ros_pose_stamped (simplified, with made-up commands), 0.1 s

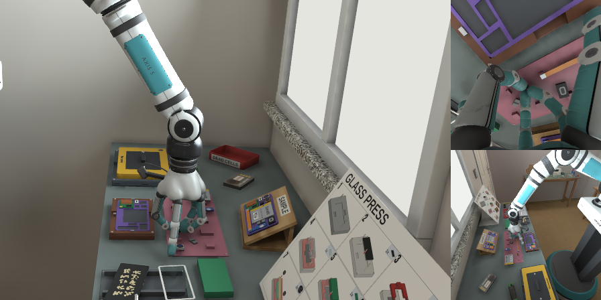R 636 -18 14, 0 0 -100, 97 26 0, 6, tips 0 -11 133, 106 -34 134, 7 8 133, -7 9 134, -108 -35 134. Camera 698 -1165 615, 2 94 -33, 100 1 9
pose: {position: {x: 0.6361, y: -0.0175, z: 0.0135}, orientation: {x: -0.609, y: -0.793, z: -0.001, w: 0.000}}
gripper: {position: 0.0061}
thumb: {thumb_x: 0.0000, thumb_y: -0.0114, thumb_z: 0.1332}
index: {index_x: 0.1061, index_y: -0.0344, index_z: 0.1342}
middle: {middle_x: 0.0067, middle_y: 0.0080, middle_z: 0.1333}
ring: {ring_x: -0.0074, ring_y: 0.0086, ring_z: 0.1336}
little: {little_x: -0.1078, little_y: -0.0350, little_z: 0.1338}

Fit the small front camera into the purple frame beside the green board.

pose: {position: {x: 0.6360, y: -0.0172, z: 0.0146}, orientation: {x: -0.609, y: -0.793, z: -0.001, w: 0.001}}
gripper: {position: 0.0000}
thumb: {thumb_x: 0.0000, thumb_y: -0.0090, thumb_z: 0.1318}
index: {index_x: 0.1052, index_y: -0.0344, index_z: 0.1346}
middle: {middle_x: 0.0050, middle_y: 0.0067, middle_z: 0.1319}
ring: {ring_x: -0.0048, ring_y: 0.0061, ring_z: 0.1314}
little: {little_x: -0.1083, little_y: -0.0346, little_z: 0.1340}
